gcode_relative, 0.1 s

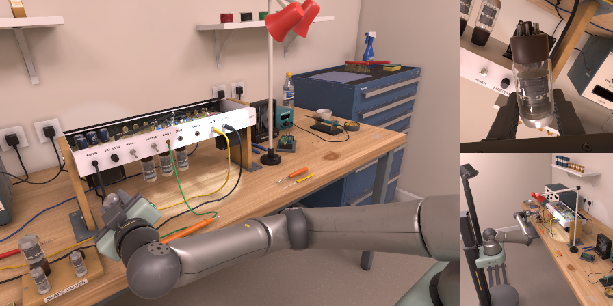R 563 423 966, 100 0 0, 0 85 -52, 36. Base. Camera 10 489 1291, 76 -50 -42, -57 -82 -6

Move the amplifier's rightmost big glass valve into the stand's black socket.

G91 G1 X6.0 Y19.3 Z1.4 A7.5 B0.1 C0.2 S25.8
